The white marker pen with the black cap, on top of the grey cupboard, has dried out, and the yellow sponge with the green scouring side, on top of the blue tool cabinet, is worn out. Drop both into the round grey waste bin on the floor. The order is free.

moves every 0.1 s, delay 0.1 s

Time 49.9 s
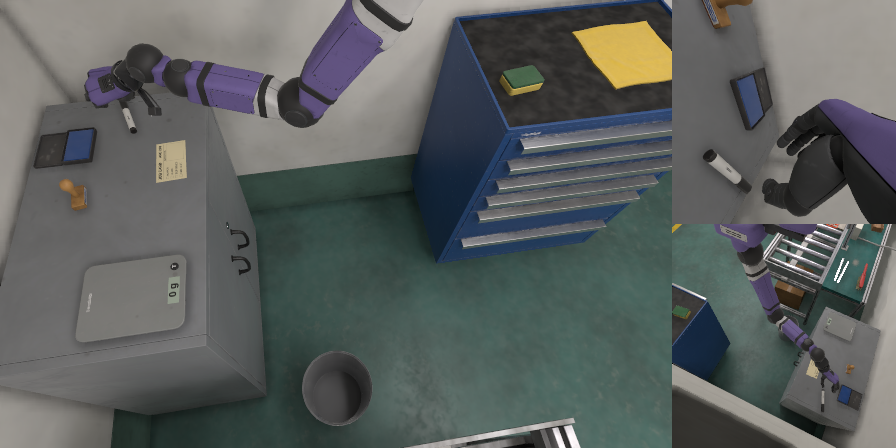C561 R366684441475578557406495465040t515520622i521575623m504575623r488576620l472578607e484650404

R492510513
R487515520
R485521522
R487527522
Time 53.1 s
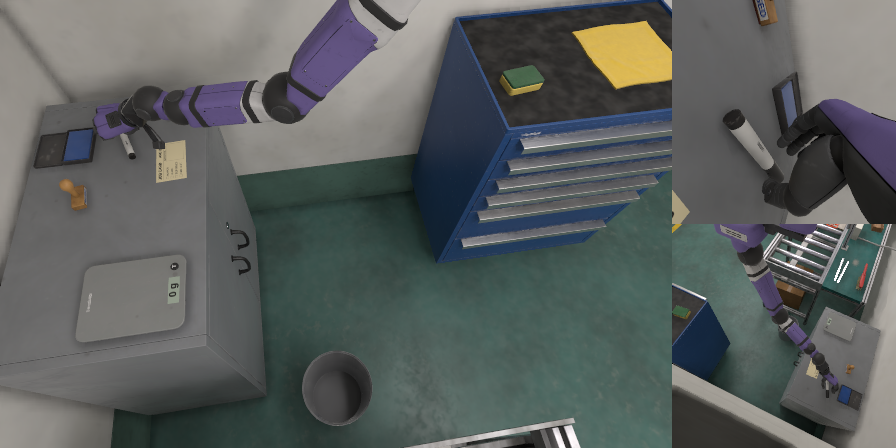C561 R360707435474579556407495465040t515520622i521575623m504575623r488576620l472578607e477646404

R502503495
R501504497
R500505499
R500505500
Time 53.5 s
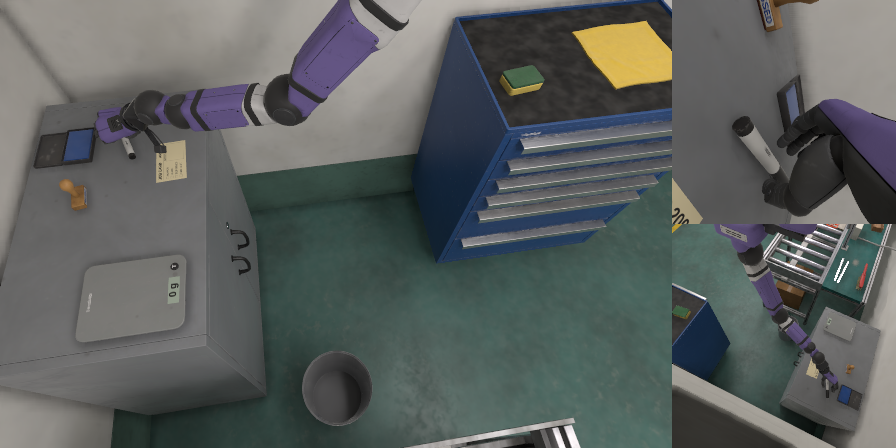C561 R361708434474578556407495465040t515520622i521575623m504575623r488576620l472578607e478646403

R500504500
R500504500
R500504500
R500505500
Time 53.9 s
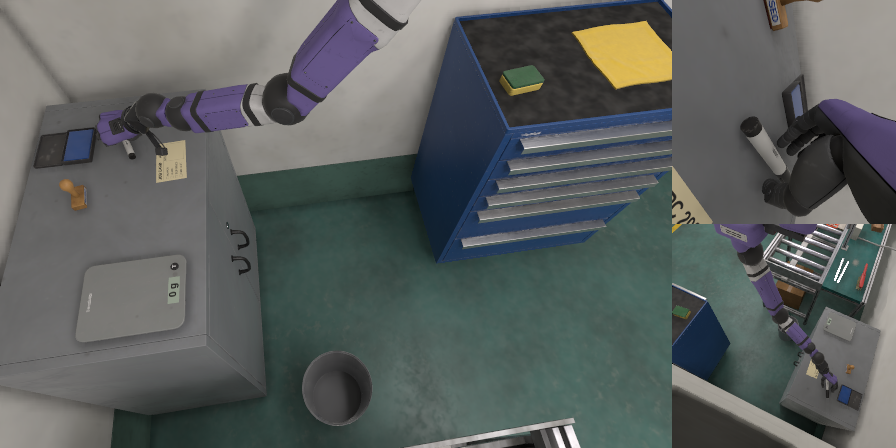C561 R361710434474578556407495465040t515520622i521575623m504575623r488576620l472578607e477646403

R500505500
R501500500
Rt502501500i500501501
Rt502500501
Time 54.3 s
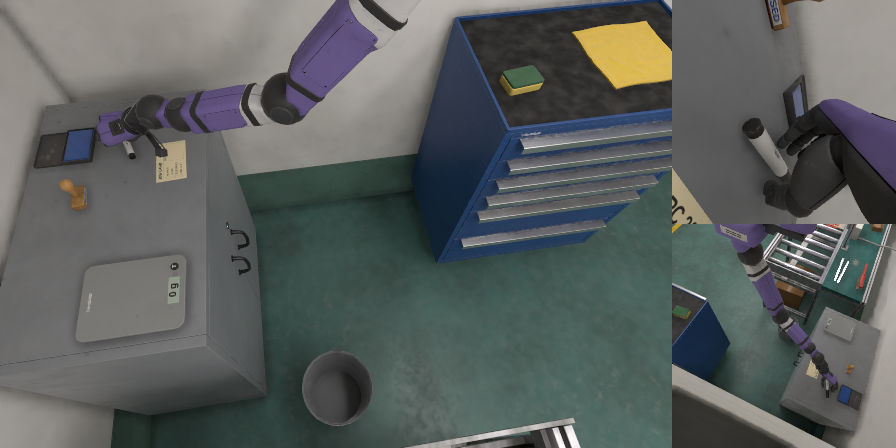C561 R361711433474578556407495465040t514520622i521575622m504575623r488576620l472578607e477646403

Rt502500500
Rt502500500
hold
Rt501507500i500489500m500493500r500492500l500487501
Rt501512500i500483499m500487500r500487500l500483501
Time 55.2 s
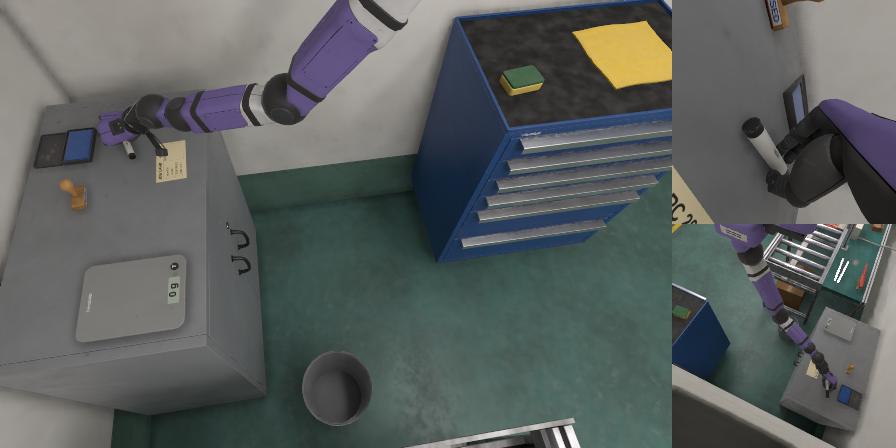C561 R361711433474578556407495465016t515532622i521562623m504562623r488562620l472563608e477646403

Rt501502499i500498500r500494500l500496500
Rt501508497i500497499m500498499
Rt502512495i500495499m500497498
Rt501511496i500494499
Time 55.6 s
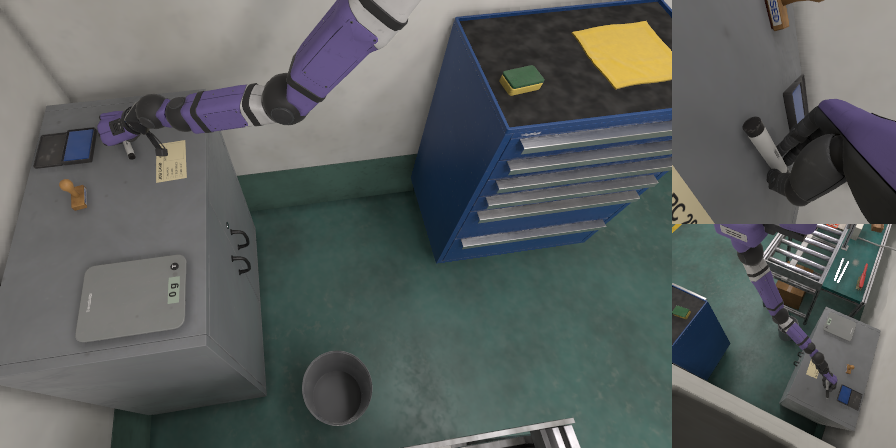C561 R361711433474578556407495465014t515532622i521561622m504560624r488558619l472560608e477646403

Ri500493498m500496498l500499500
hold
hold
hold
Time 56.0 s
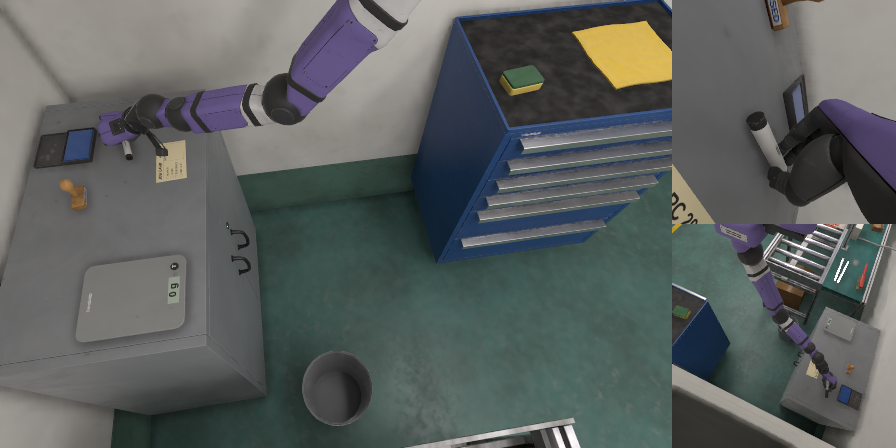C561 R361711433474578556407495465011t515534621i521561622m504560623r488555619l472557608e477646403

R503490499500499499500
R507478495499498499500
R516470487499495500500t500506498i500494499m501498500
R526469478499491500500
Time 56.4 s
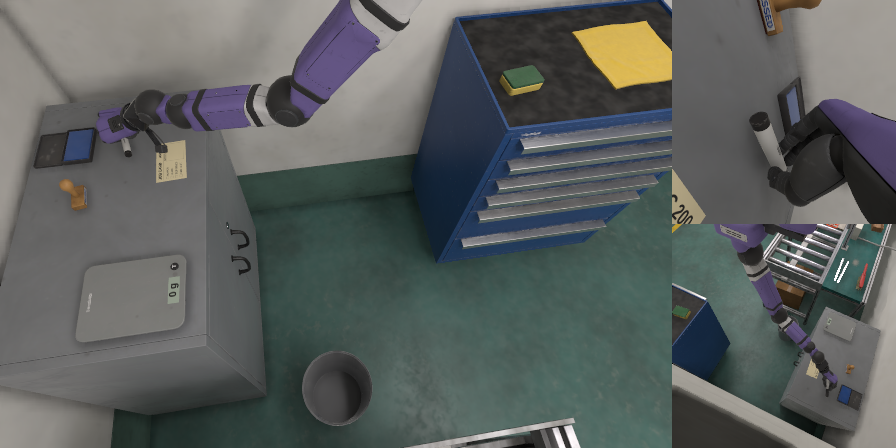C561 R362706432474579555407495463011t515534621i521561622m504560622r488555619l472557608e480648402

R536473472499490500500t500507498i500493499
R539476470500490500500t500509497i499492498m500497499
R541481467501489500500
R541485466501489500500t501512496i499492498m500495498r500498500l500498500
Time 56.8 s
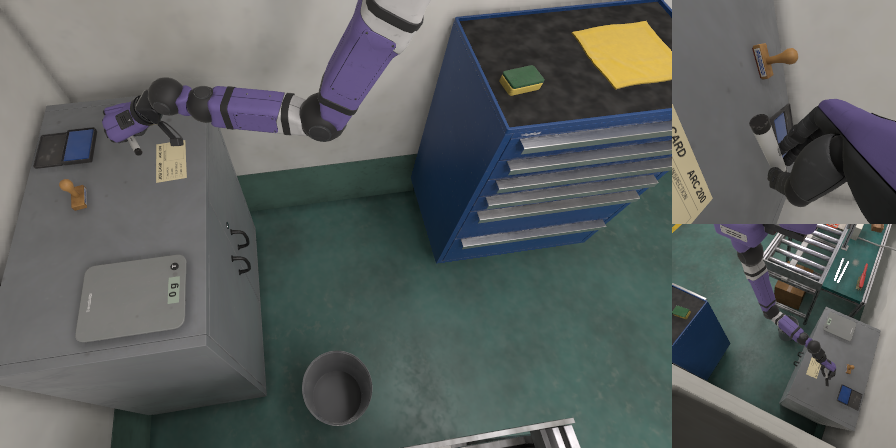C561 R375694421466579551413495451011t515534621i521561622m504560623r488555619l472557608e497656399

R542488465501489500500
R542490464501489500500
R542492464501489500500
R541493463500489500500
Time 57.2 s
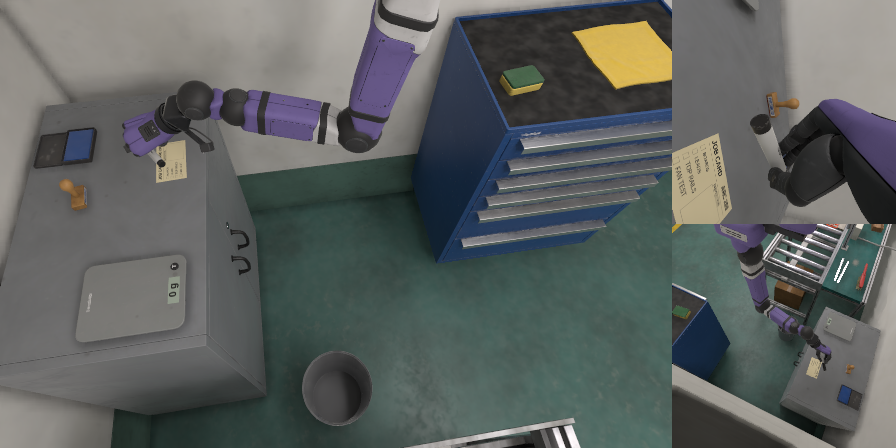C561 R393688405458578546422495438011t514534621i521560622m504559623r488554619l472555607e515661396

R541494462500489500500
R541495462500489501500
R541496462500488501500
R541497462500488500500
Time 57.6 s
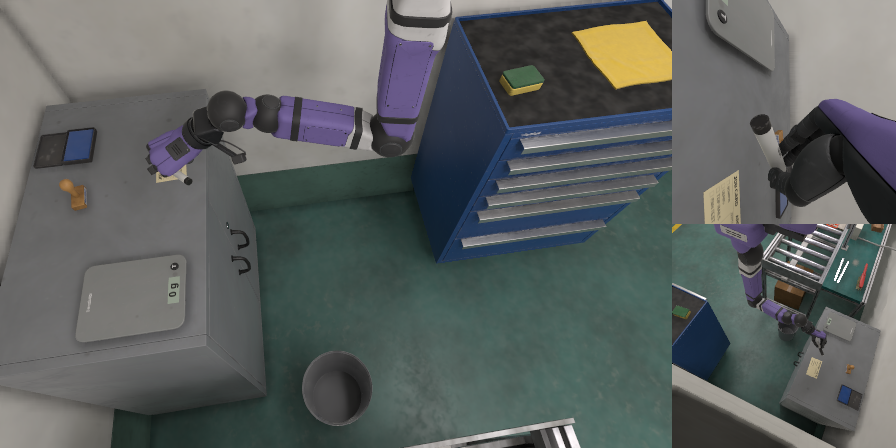C561 R407685391452578541432496427011t514534621i521560622m504559623r488554619l472555607e531661394

R540498462500487500500
R541500462499487500500
R541501463499487500500
R542502463499486500500
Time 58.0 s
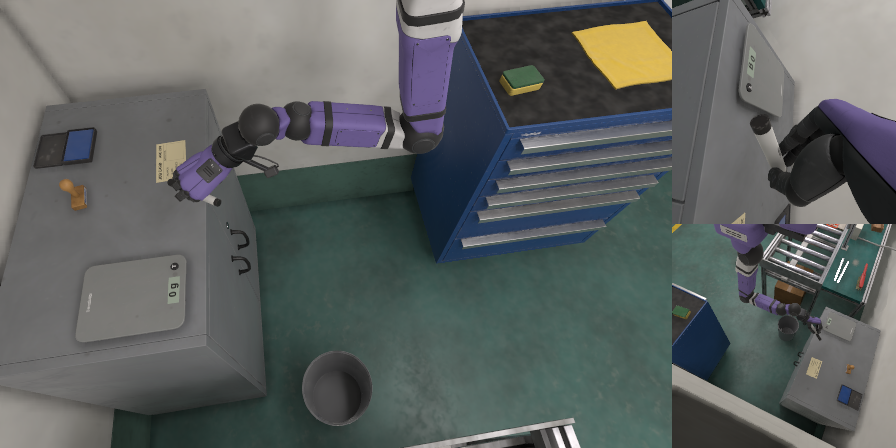C561 R426684372444577530448495415011t514534621i521560622m504559623r488554619l472555607e546660396

R542504464499485500500t503512496m500497499
R543506465499485499500
R543508466499485499500
R543510467499484500500
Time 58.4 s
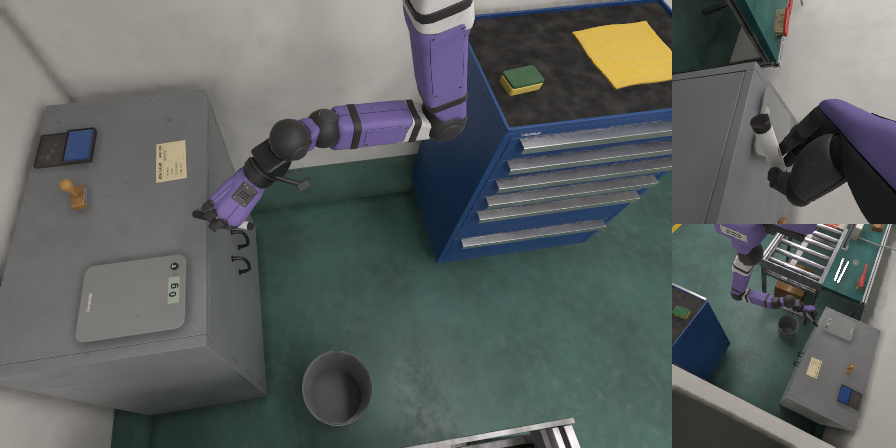C561 R444685355439578517467495406011t515534622i521560622m504559623r488553619l472555607e557656402

R543513469500483500500
R543517471501482499500
R542521472502482499500
R541526473502482500500
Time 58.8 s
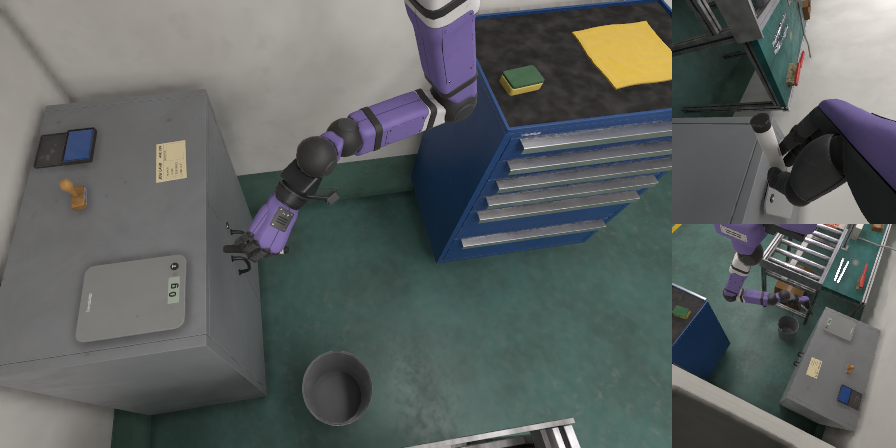C561 R462691341437578502491495400011t515534622i521560622m504559623r488553619l472555607e562653412

R538532475503481501500
R535536477504481501500
R530540478505482501500
R527544480505484501500
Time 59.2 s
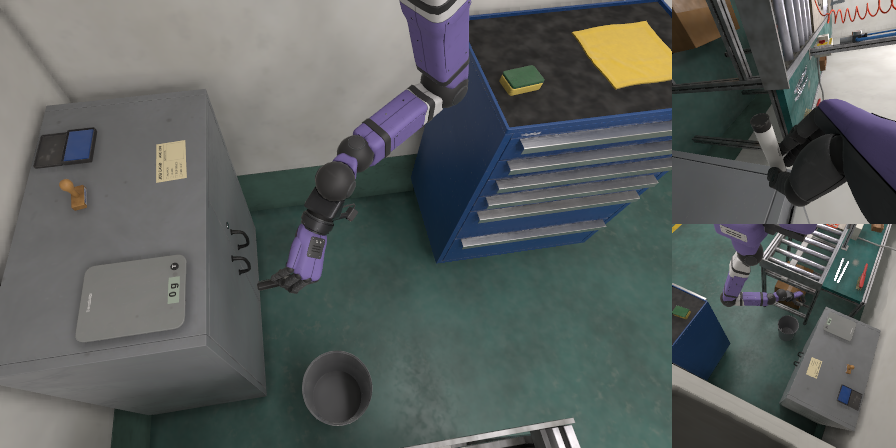C561 R478704329438578489519500402011t515534622i521560622m504559623r488553619l472555607e557653421

R523546480505485501500
R520547481506485501500
R517548480506486501500
R515549481506487501500
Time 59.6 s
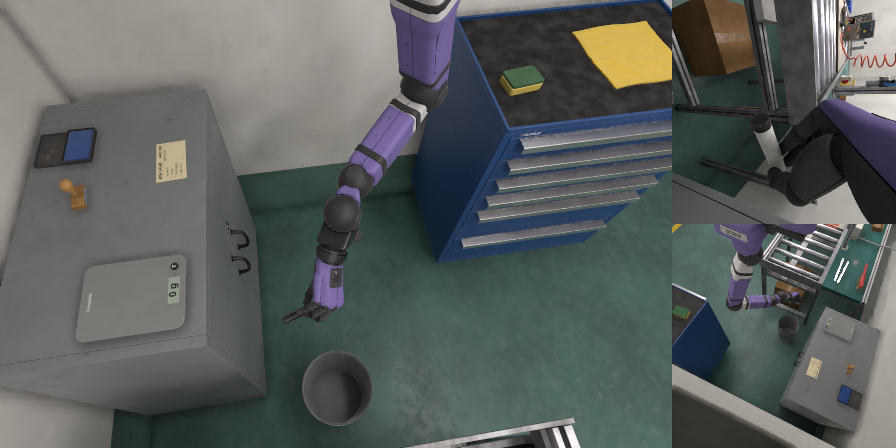C561 R488723320440578481541509409011t515534622i521560622m504559623r488553619l472555607e547656420

R514550481505488501500
R513550481505488501500
R512550481506488501500t501512496
R510549480506488501500
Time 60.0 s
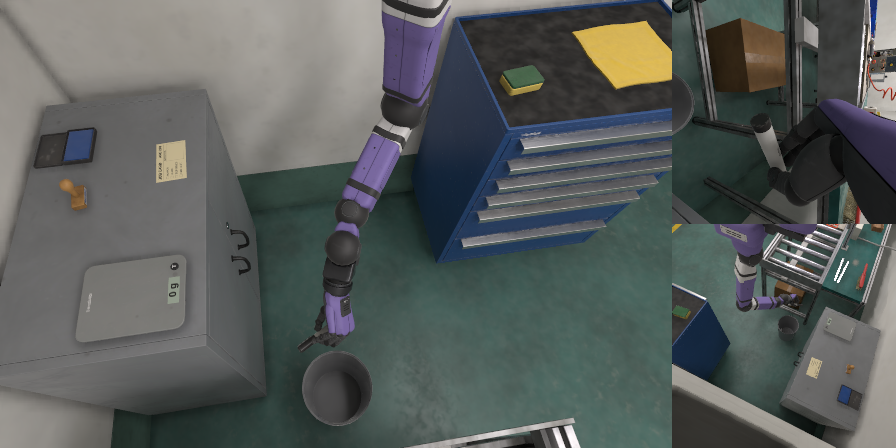C561 R494745312443579477556517419011t515534622i521560622m504559623r488553619l472555607e536660409

R511548481506489501500
R511546483506489501500
R512540486507489501500
R511533489506490501500
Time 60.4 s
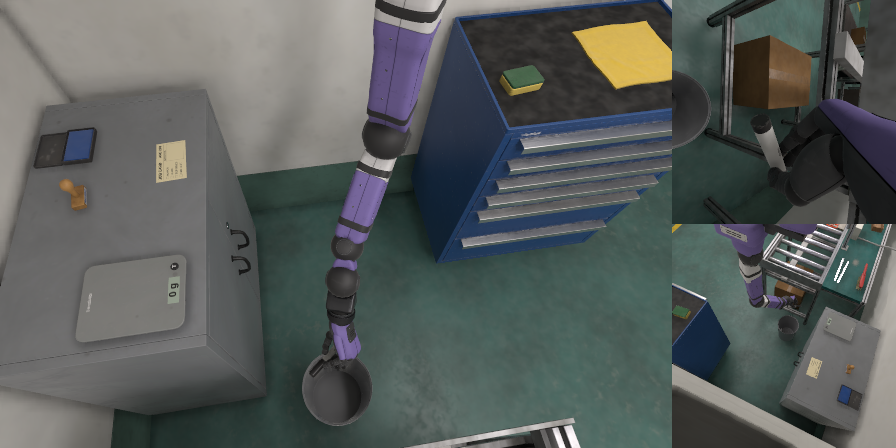C561 R498764304445579475567524430011t515534622i521560622m504559623r488553619l472555607e526661390

R511524493505492501500
R508515497504495500500
R505507500502497500500
Rt501510497i500493498
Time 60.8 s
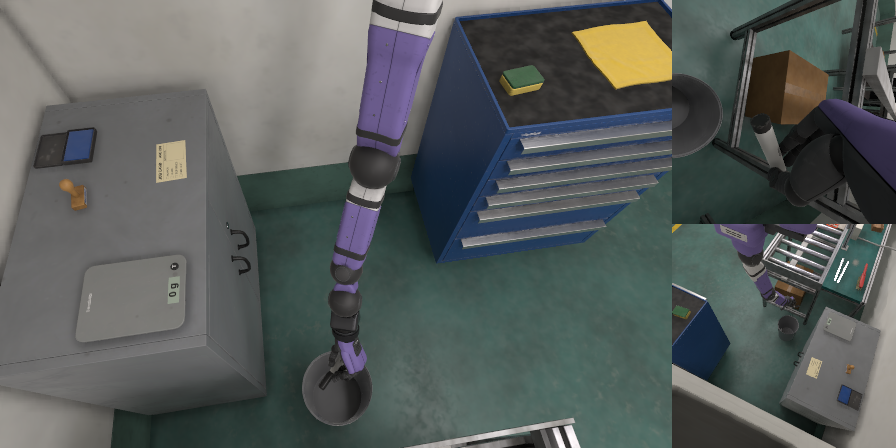C561 R502777299447580474575531442011t515534622i521560622m504559623r488553619l472555607e519658372

Rt501508498i500494499m500498500
hold
Rm500498499
R500502500e499501498
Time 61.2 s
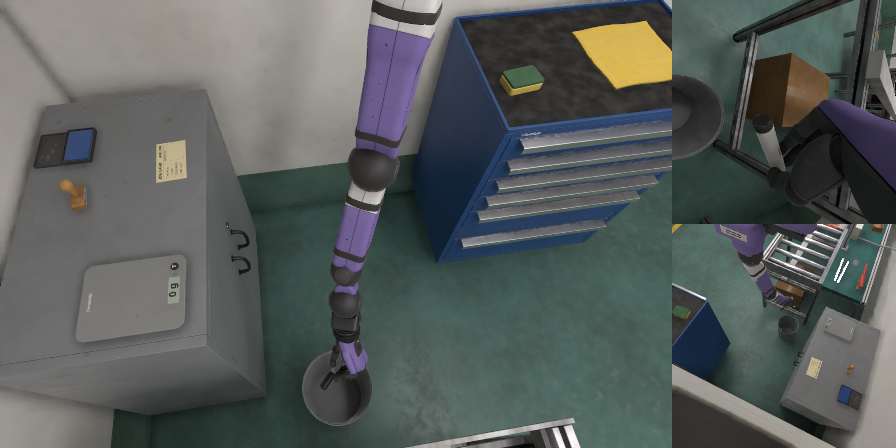C561 R503778299447581473576531443011t515534622i521561622m504559623r488553619l472555607e519658371

R500506500e499505498
R500510499e500511500
R500515500e500516501
R500519500e500520501
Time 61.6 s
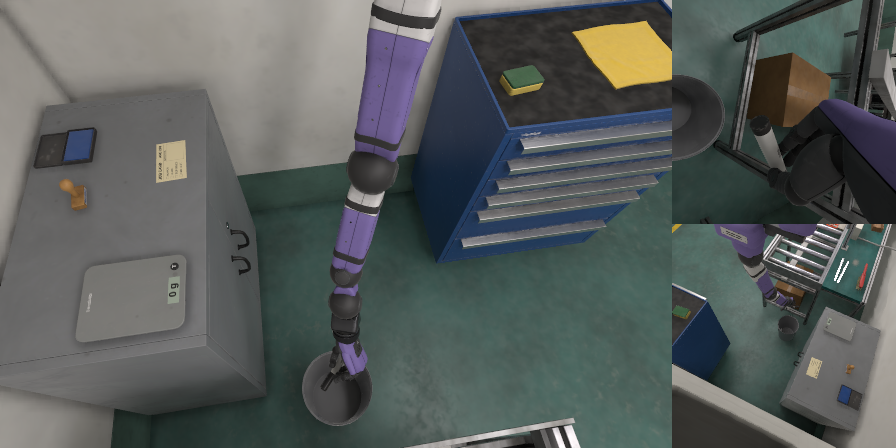C561 R503780299447581473576531443011t515533622i521560622m504559623r488553619l472555607e519660370

R500522500e499520498
R500525500e496517488
R500526500e494514482
R499523499e497517491
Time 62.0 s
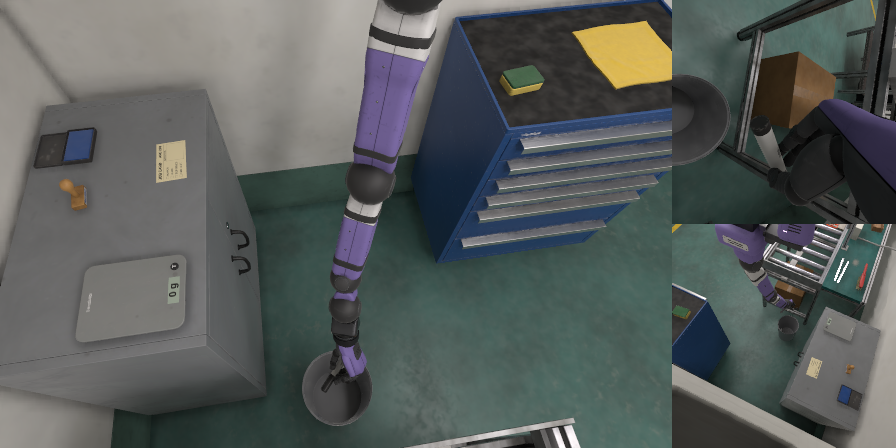C561 R503788299447581474576531443011t515533622i521560622m504559623r488553619l472555607e518668368

R500521500e500521501
R501521502e501522503
R500521500e499520499
R499521499e498519495
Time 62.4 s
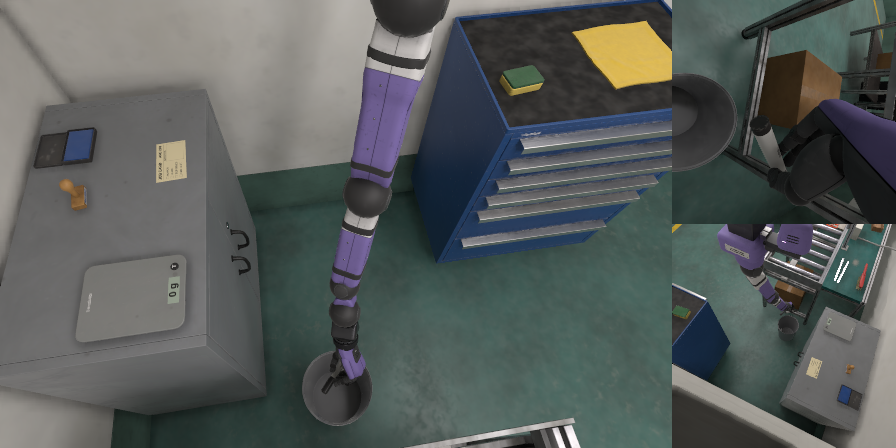C561 R503799300447581474576531443011t515533622i521560622m504559623r488553619l472555607e517676366

R500520499e500520499
R500519500e501522503
R501520501e501522504
R500521500e499520499
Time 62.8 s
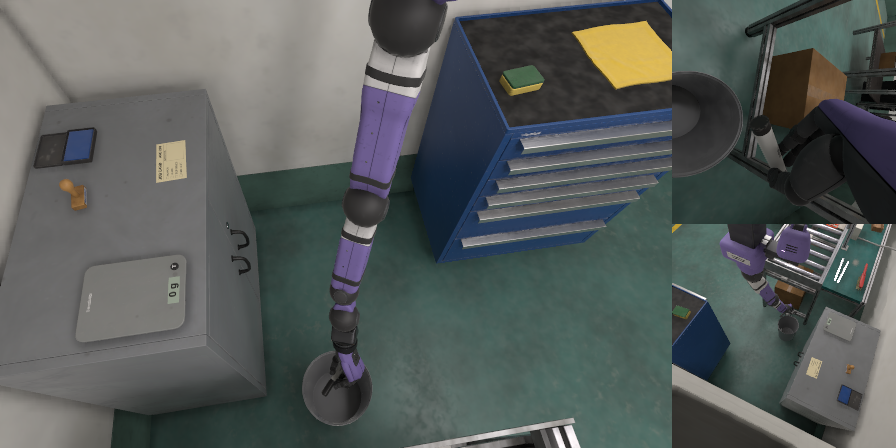C561 R503808299447581474576531443011t515533622i521560622m504559623r488553619l472555607e517685365

R500521499e500520499
R500521499e499520498
R500521501e500522502
R500521500e500521500
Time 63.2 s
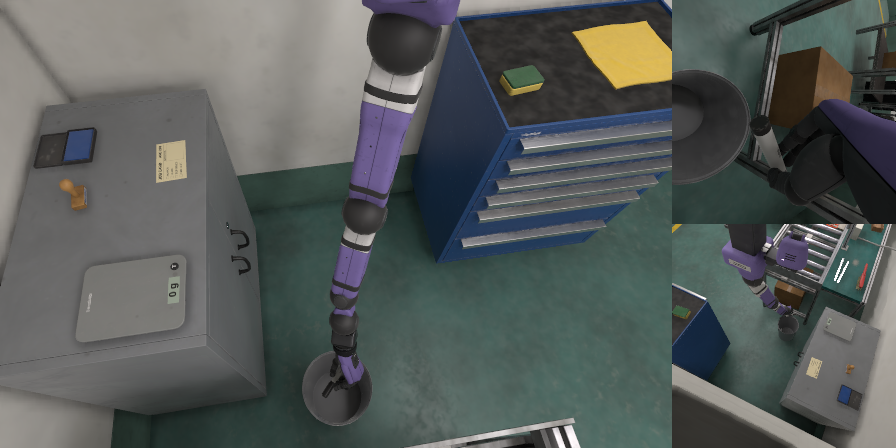C561 R503817299447581474576531443011t515533622i521560622m504559623r488553619l472555607e517694365

R500520501e501522504
R500520500e500521501
R500521501e499520498
R499520498e499520498
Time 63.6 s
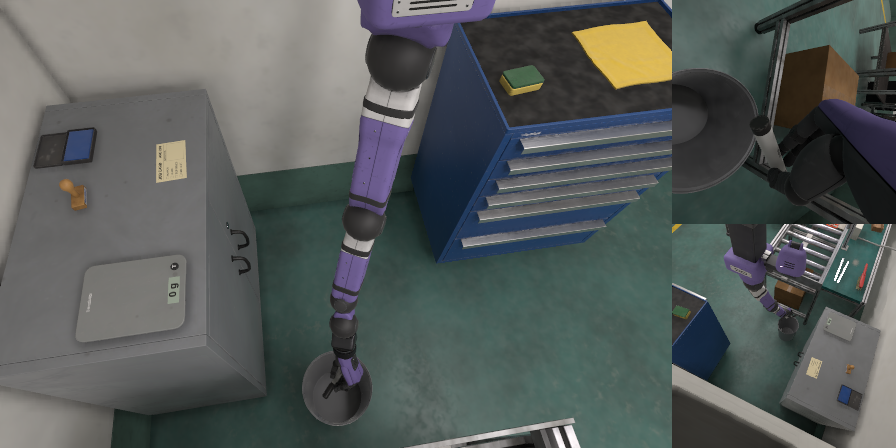C561 R503826300447581474576531443011t515533622i521560622m504559623r488553619l472555607e517703366

R500520499e501522503
R501520501e501522504
R501521501e500521501
R499521499e499520497
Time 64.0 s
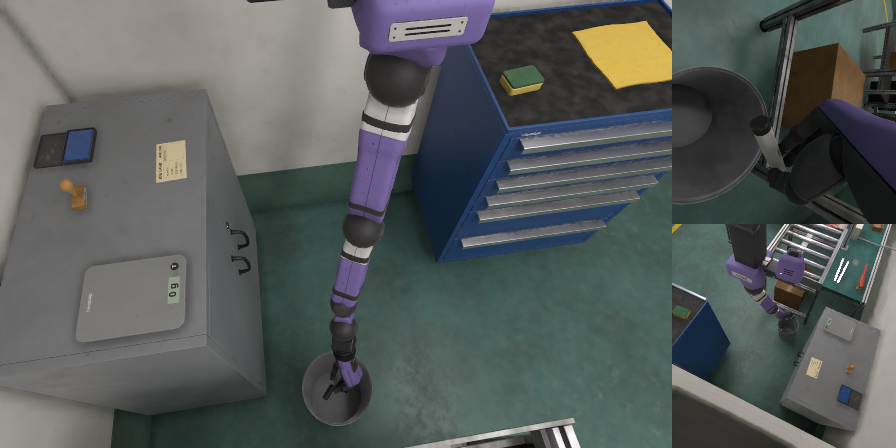C561 R503835300447581474576531443011t515533622i521560622m504559623r488553619l472555607e517712366

R499521498e499521499
R500520500e502524506
R501517501e505527516
R501513501e506524517
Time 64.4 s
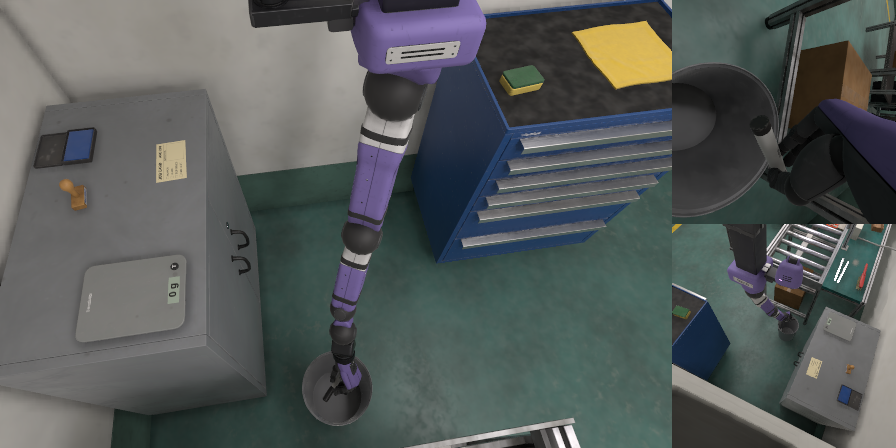C561 R502844299447581474576531443011t515533622i521560622m504559623r488553619l472555607e517721366

R500508501t501509497e503514509
R500504500e500505501
R499501499
hold
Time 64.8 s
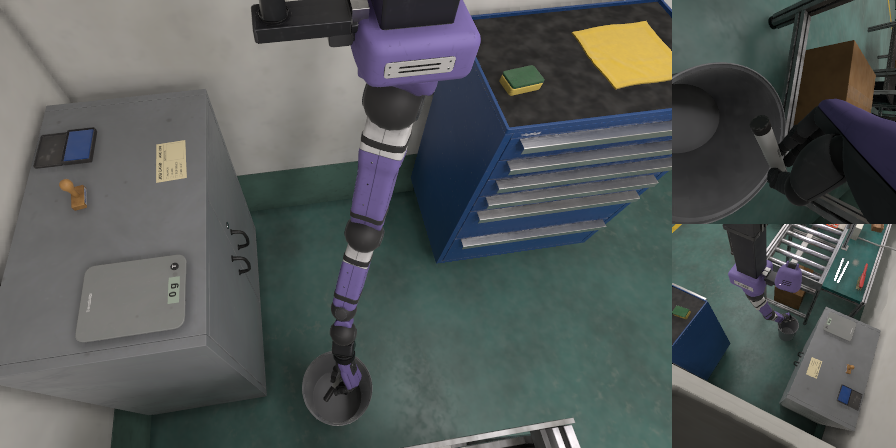C561 R503848300447581474576531443011t515533622i521560622m504559623r488553619l472555607e519728371

R500500500
hold
Rt501508498i500495499m500499500
Rt500503499i500498500
Rt500499500i500501500m500501500
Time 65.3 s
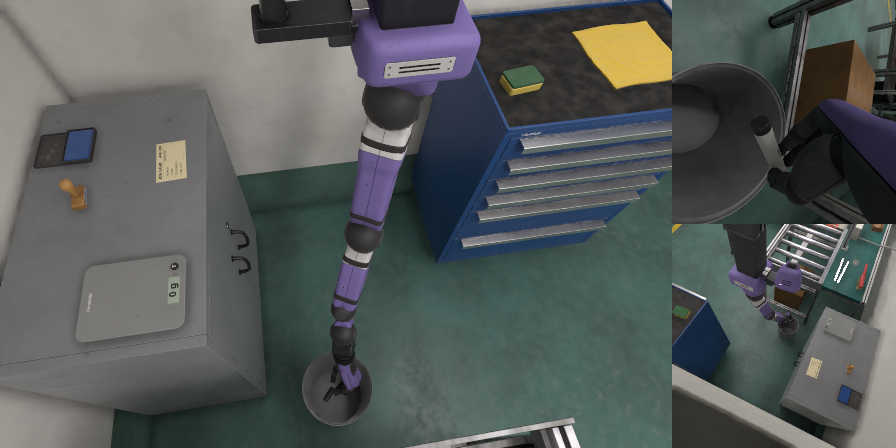C561 R503848299447581474576531443011t515533622i521560622m504559623r488553619l472555607e519728371

Rt500498500i500502501m500502500r500502500l500502500
Rt500497500i500503501m500503500r500504500l500504500
Rt500496500i500504501m500504500r500505500l500505500
Rt500492500i500509501m500510500r500514500l500511501
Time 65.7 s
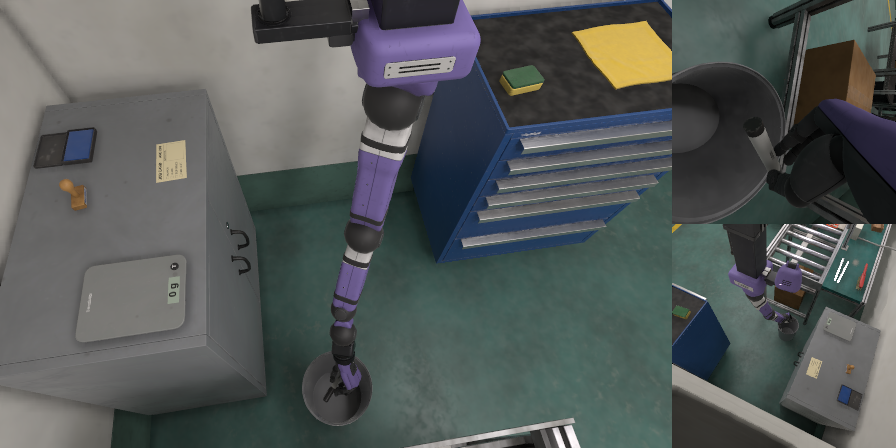C561 R503848299447581474576531443016t515531622i521563623m504561623r488556619l472558608e519728371

Ri500508500r500511500l500510500
Rt500496500i500505500l500508500
Rr500506500l501507500
Rl500505500
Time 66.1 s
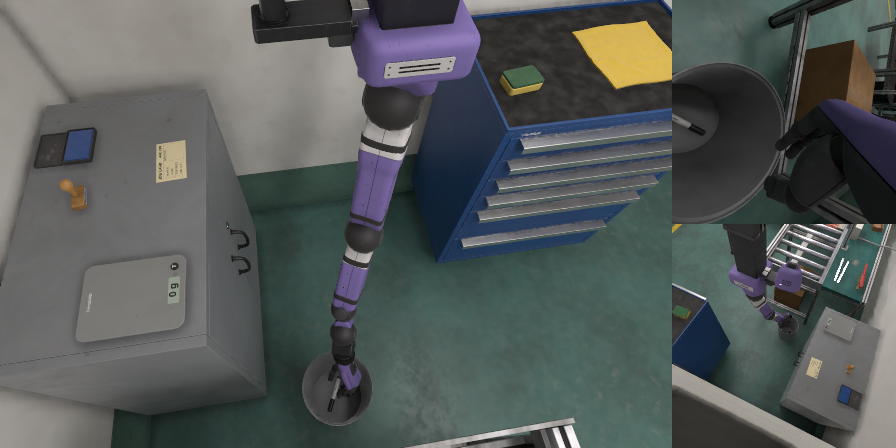C561 R503848299447581474576531443032t515524622i521571624m504570623r488568619l472569608e519728371

Rl500504500
hold
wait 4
R500497500e500497500
R500494500e500494500
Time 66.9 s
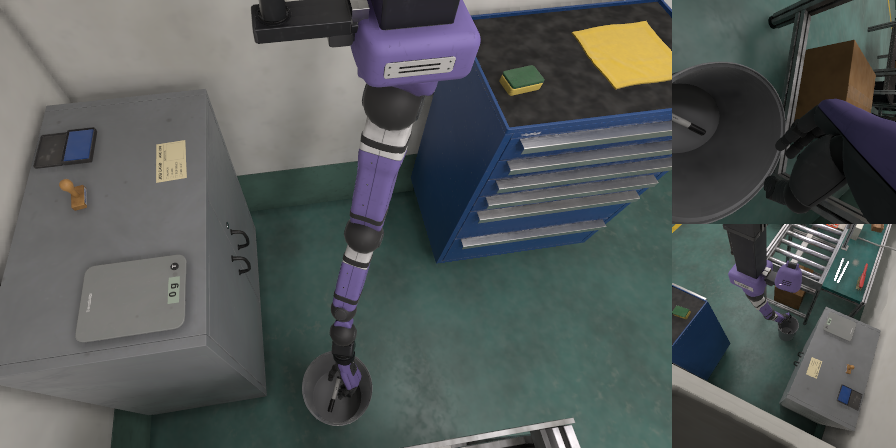C561 R503848299447581474576531443032t515524622i521571623m504571623r487572619l472573608e519728371

R500490500e500490499
R500487500e500486499
R500483500e500482499
R500480500e500480500
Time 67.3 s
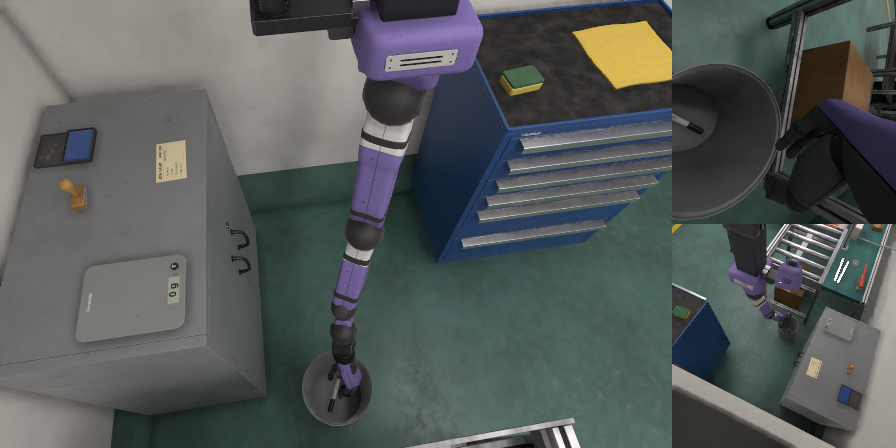C561 R502843299447581474576531443032t515524622i521571623m504571623r487572619l472573608e519724371

R500477500e501480504
R500474500e503482509
R500474501e503482509
R500477501e502480505
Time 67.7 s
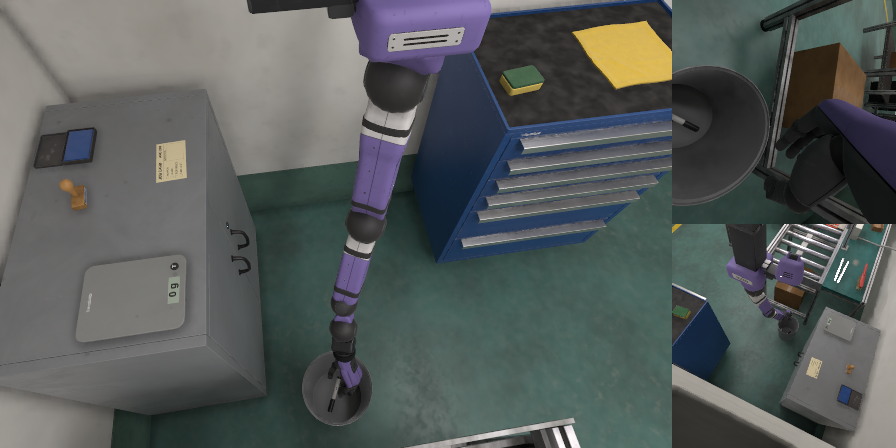C561 R502835299447581474576531443032t515524622i521571623m504571623r487572619l472573608e520716373

R500479500e500479500
R500479499e500479498
R500479500e500478499
R500479500e500479499
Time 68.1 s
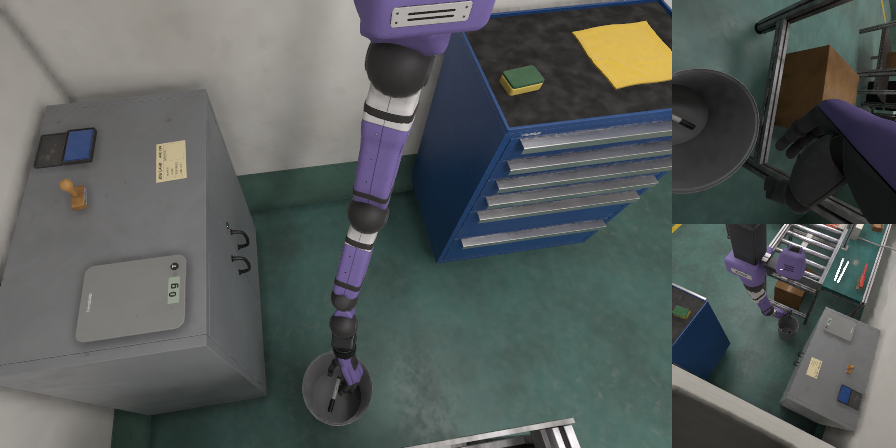C561 R503824299447581474576531443032t515524622i521571623m504571623r487572619l472573608e520707374

R500478500e500479501
R500479500e500478499
R500479500e500478499
R500480500e499478498
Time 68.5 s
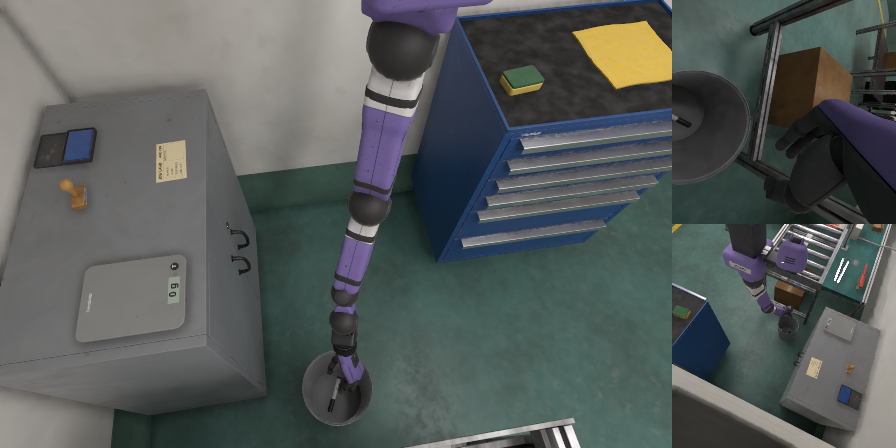C561 R503815299447581474576531443032t515524622i521571623m504571623r487572619l472573608e520697374

R500478500e500479500
R500479500e500478499
R500478500e500479501
R500479499e500479500
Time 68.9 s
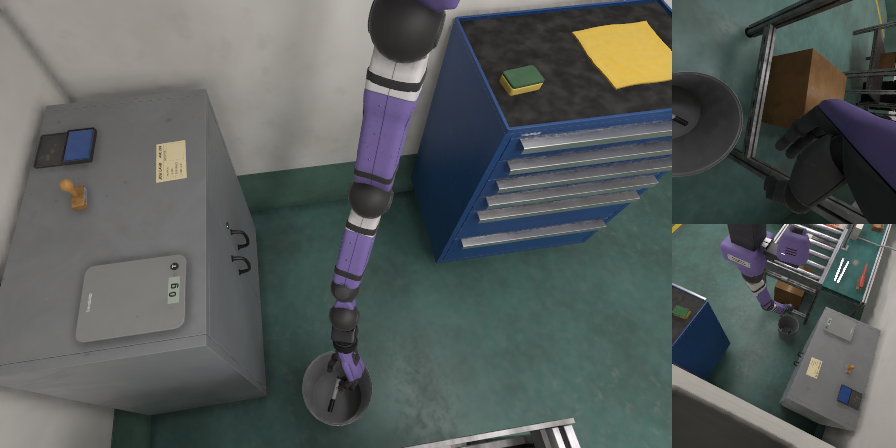C561 R503805300447581474576531443032t515524622i521571623m504571623r487572619l472573608e520688374

R500480500e500479499
R500480500e499479499
R500478500e500479501
R500479500e500478499
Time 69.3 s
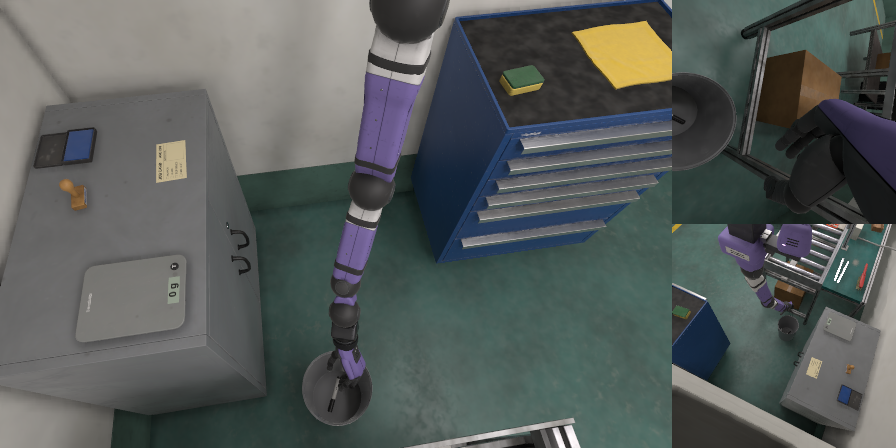C561 R502796299447581474576531443032t515524622i521571623m504571623r487572619l472573608e520679374

R500479500e500479500
R500480500e500479499
R500480501e500479500
R500479500e500479500
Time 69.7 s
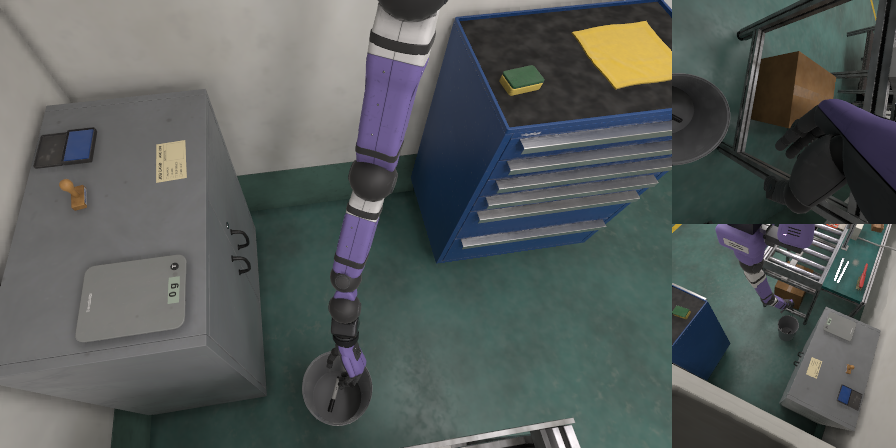C561 R503787299447581474576531443032t515524622i521571623m504571623r487572619l472573608e520670374

R500478500e500479500
R500478500e500479501
R500479500e500479500
R500479500e500479500
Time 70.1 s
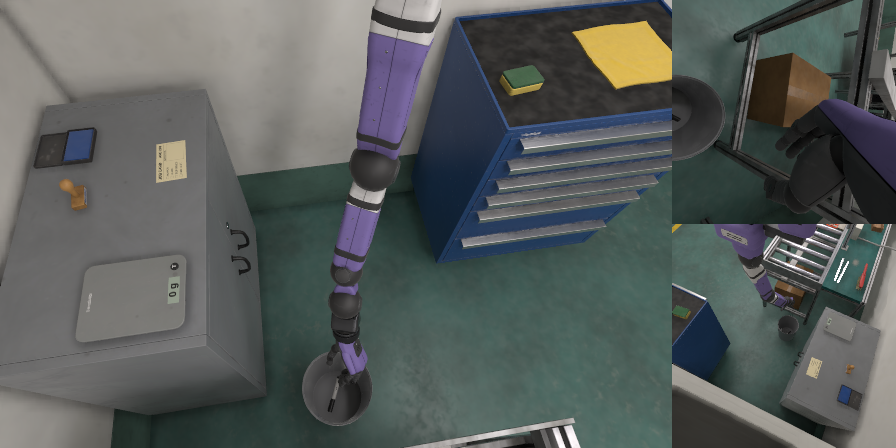C561 R503778299447581474576531443032t515524622i521571623m504571623r487572619l472573608e520661374

R500479500e499478498
R500478500e500478500
R500478499e500479500
R500480500e500479499
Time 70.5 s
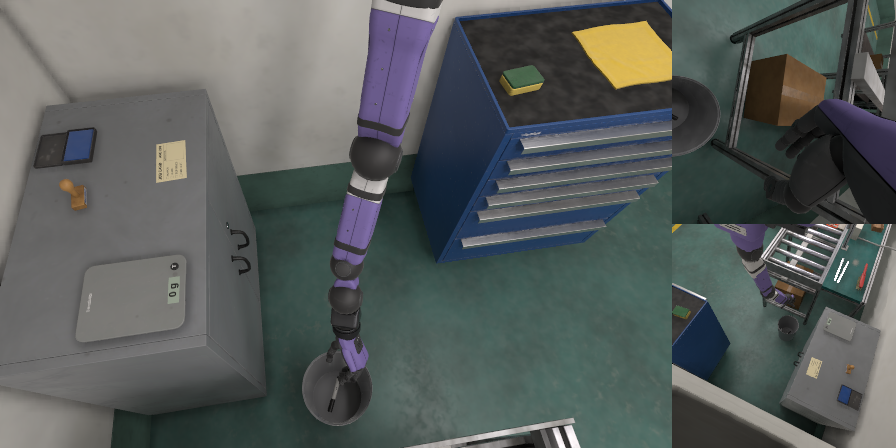C561 R502769299447581473576531443032t515524622i521571623m504571623r487572619l472573608e520652374

R500481500e499479497
R500483500e497477493
R500486500e496477488
R500490499e497484492
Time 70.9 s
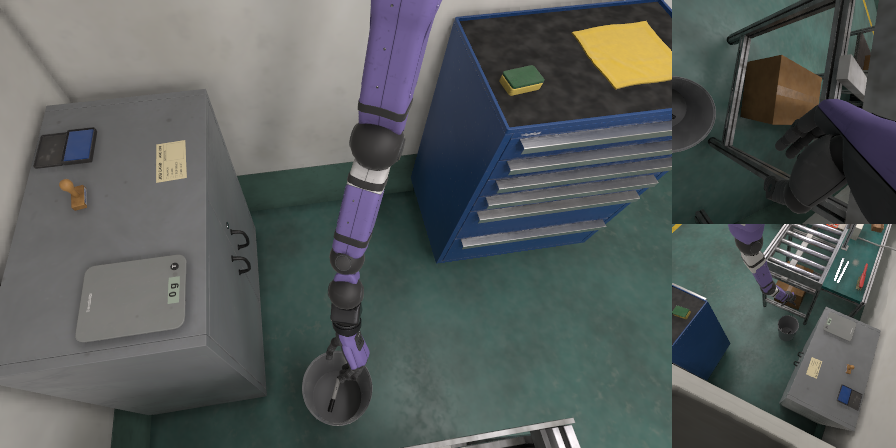C561 R503761300447581474576531443032t515524622i521571623m504571623r487572619l472573608e519642372

R500494500e499493498
Re500499502
hold
hold
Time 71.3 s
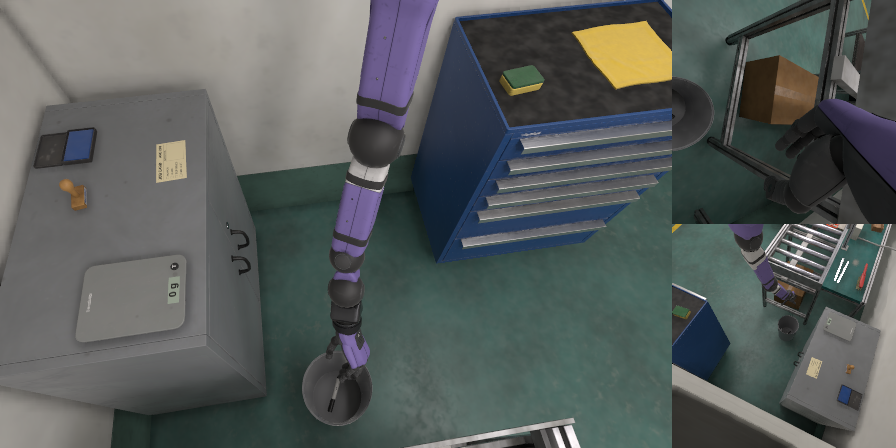C561 R503758299447581474576531443032t515524622i521571623m504571623r487572619l472573608e519638370

hold
B500500503
B500500511
B500500522
B500500534
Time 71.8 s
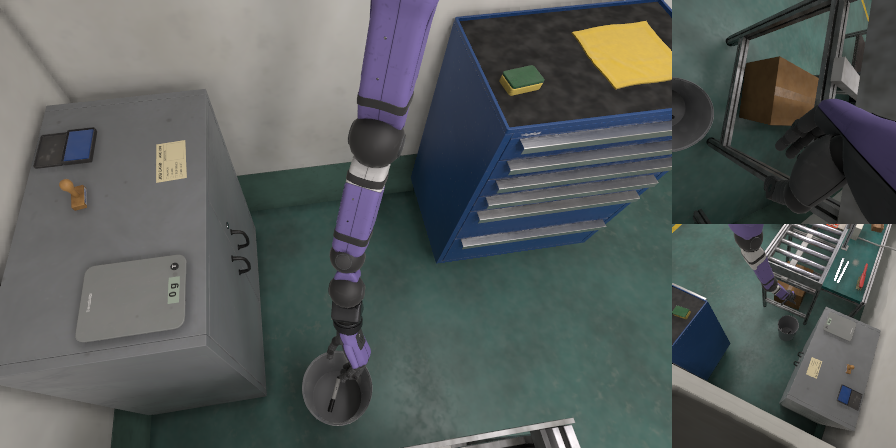C561 R504758299447581473577531444032t515524622i521571623m504571623r487572619l472573608e519638370

B500500546
B500500556
B500500564
B500500570
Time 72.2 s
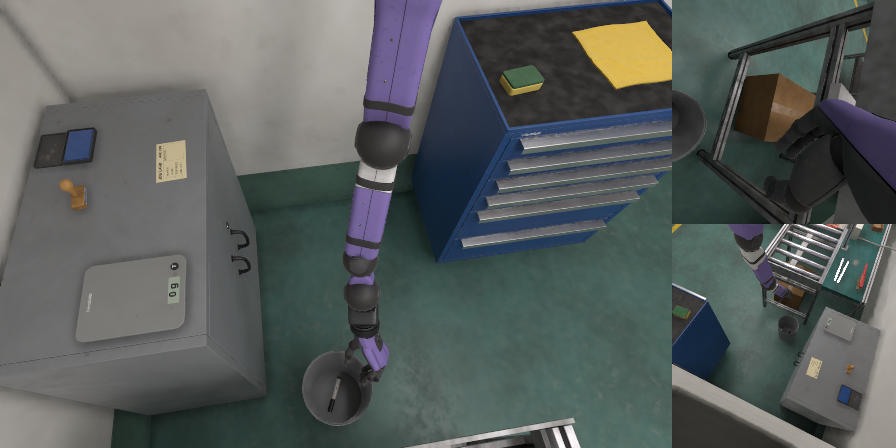C561 R514758297451581467582531453032t515524622i521571623m504571623r487572619l472573608e522638369

B500500574
B500500577
B500500578
B500500577
